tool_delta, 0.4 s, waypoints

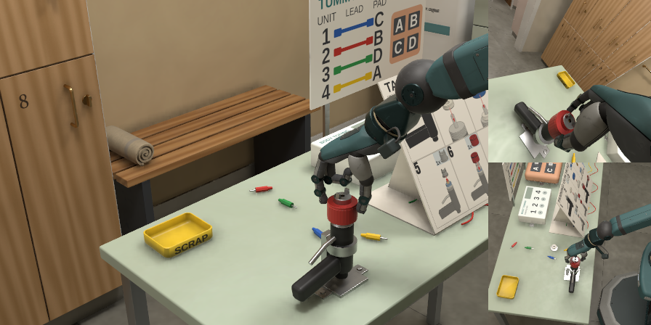R 130 546 959, 0 100 0, -81 0 58, 31, tips 12 16 125, 17 80 126, 6 43 70. Camera 704, -2 44 90, 100 5 0

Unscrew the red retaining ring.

R500500500500500500480t503515497i498483497m500500499
